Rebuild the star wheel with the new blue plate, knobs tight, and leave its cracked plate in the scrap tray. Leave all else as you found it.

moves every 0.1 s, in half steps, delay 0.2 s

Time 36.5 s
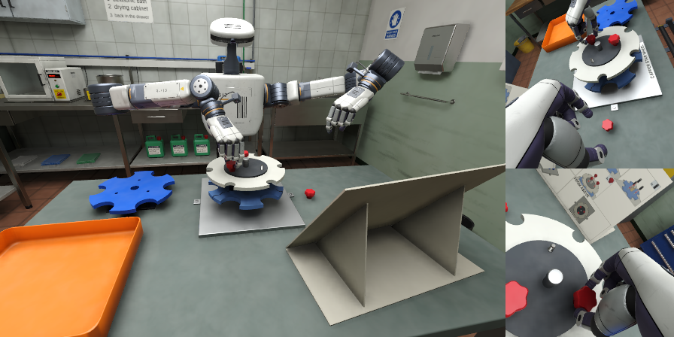C525 R481570405499600500577501436017t516525624i516569625m506544569r490540562l479539556e381531434 L565549432491598515586500550026t515481624i515425625m507456574r490460566l479461560e607520511

R500500500500404498500t500514497i502484496m500500497l500500498
R500500500498398500500t500518495i503480494m500500497r500501497l500501498e536552484
R500500500498386500500m500500497l500501498e568556474
R500500500500396500500t499510498i502488497
R500500500500436500500m500501498r499501499l500501499
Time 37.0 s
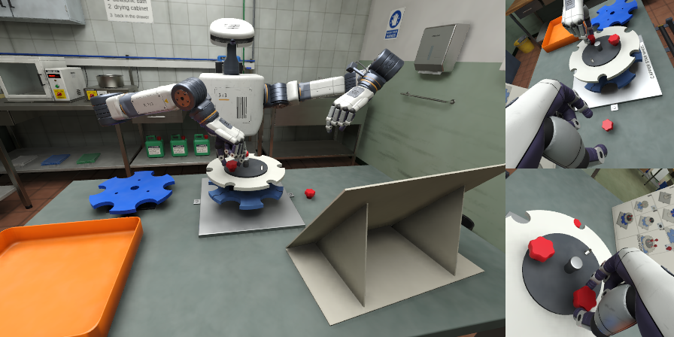C525 R481570405500600500599500517017t516525624i514569625m507544565r490540557l479540552e387542431 L565549432491598515586500550026t515481624i515425625m507456574r490460566l479461560e607520511

R500500500500476500500t499513497i503486497
Rt499517496i503484496r500502499l500501499
Rt499515496i502485496
Rt500509498i501490498
R493500497t500504499i500496499r499500500
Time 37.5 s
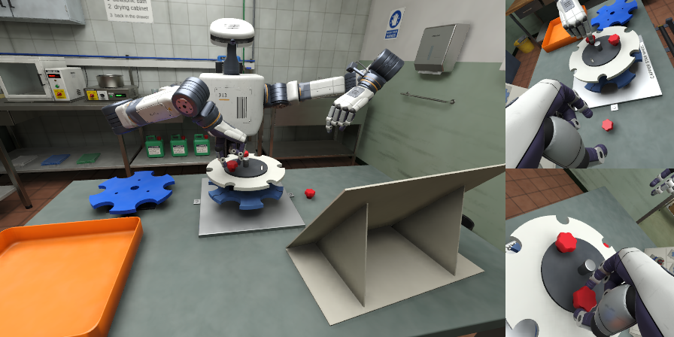C525 R481570405500600500590500544018t515525624i516569625m507545563r490542556l478542551e393544429 L564549432491598515586500550026t515481624i515425625m507456574r490460566l479461560e607520511

R483500493t500499500i500501500r499499500l500500501
R471500503498508500500t500497500i500502500
R460500517500518500500t500494501i501501500
R454500518500524500500t500494500i501499499m500499504r500500503l500500501
R454500506500526500500i501495499m500498507r501499504l501497503
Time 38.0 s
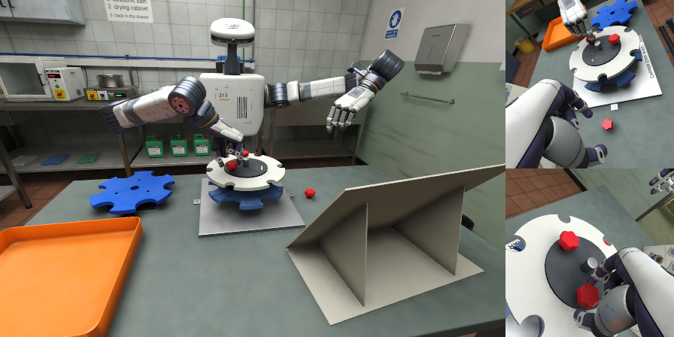C525 R477569406500600500592500539025t515522624i515579626m507545563r489542556l478542552e388544431 L565549432491598515586500550026t515481624i515425625m507456574r490460566l479461560e607520511

R464500483500526500500m500499508r501497504l501499503
R478500465500526500500i499493499m500500506r500499506l501498504
R498500455500528500500i498494499m500501504l501499505
R516502448500530500500i496497499
R532504469500528502500i497504501m500500502r500500502
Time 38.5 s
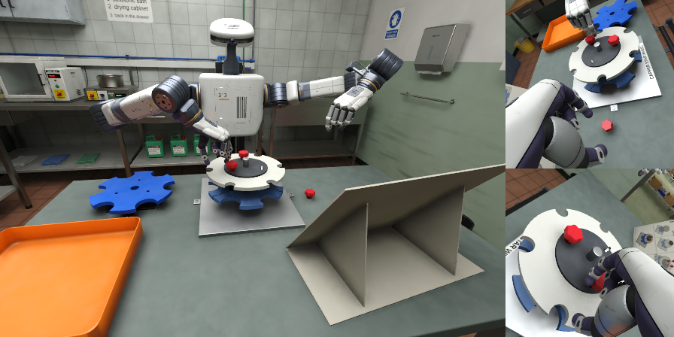C525 R470569403501600500598499519023t515518624i517569624m507543572r490540564l479539557e380544434 L564548432491599515586500550026t515481624i515425625m507456574r490460566l479461560e607520511

R538502493500528502500i497507501r500500501e511486494
R536500523500526500500i498508501e502486498
R528500544500524500500i499508501
R514500557500524500500i500506501
R497500560500524500500
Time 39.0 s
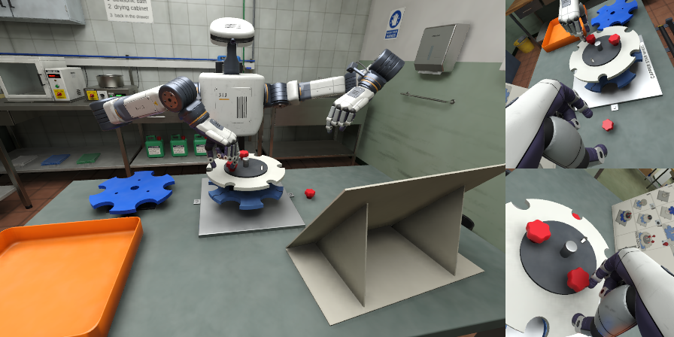C525 R477569402500600500600500496029t515518624i513579625m507543574r490540566l479539559e382542433 L565549431491598515586500550026t515481624i515425625m507456574r490460566l479461560e607519511

R479498547500526500500i502495500
R469500527500526500500i502492500
R465500502500526500500i501492500
R465500479500526500500i500490499
R475500461500526500500i498490499
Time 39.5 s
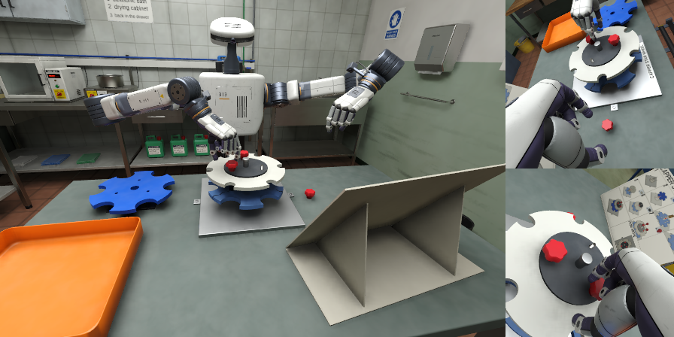C525 R474569412500600500597500475030t515518624i517581626m507543574r490540566l479539559e373541438 L565548432491598515586500550026t515481624i515425625m507456574r490460566l479461560e607519511

R486502446500528500500i497494499
R510502455500528500500i497503500
R529504473500528500500i497507501e525486484
R542500502500526500500i498508501
R545498523500526500500i499509501
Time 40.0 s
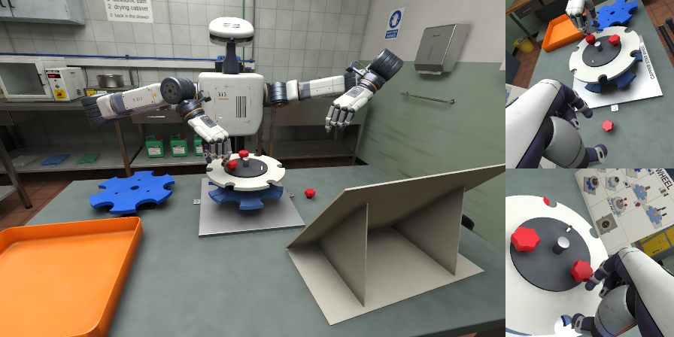C525 R472569403500600500589500454023t515518624i515567624m507543574r490540566l479539559e374539437 L564549431491598515586500550026t515481624i515425625m507456574r490460566l479461560e607519511

R541498542500524500500i499507500
R528500556500524500500
R506500554500524500500i501496500
R486500542500524500500i502493500
R470500521500526500500i502491500
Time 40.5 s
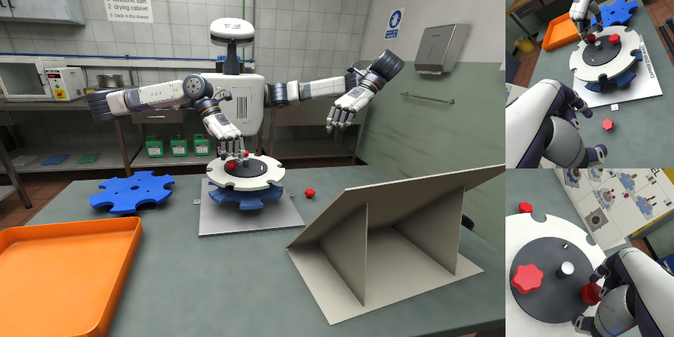C525 R480569412501600500577500436031t515518624i513583625m507543574r490540566l479539559e379536435 L565549432491598515586500550026t515481624i515425625m507456574r490460566l479461560e607519511

R459500500500526502500i501489500
R459500478500528502500i499489499 L498500500
R463502458500530502500i497493499
R486504455500528500500i497502500
R511504461502528500500i497507501e531486485
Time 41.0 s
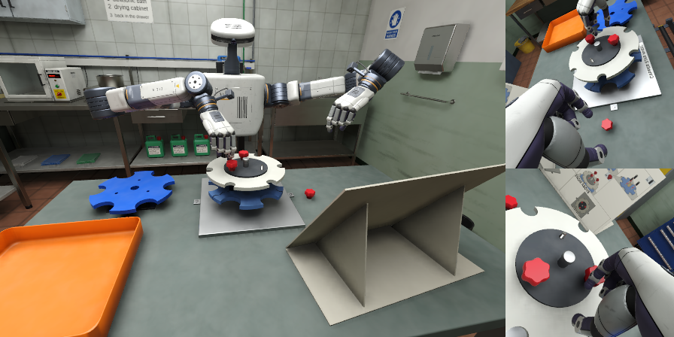C525 R473568412500600499562499421022t515518624i517566624m507543574r490540566l479539559e375536437 L565548432491598515586500550026t515481624i515425625m507456574r490460566l479461560e607520511

R538500481500526500500i498507501
R549498497500526500500i499508501
R541500508500516500500i500506500
Ri501500500
R507500505i501497500
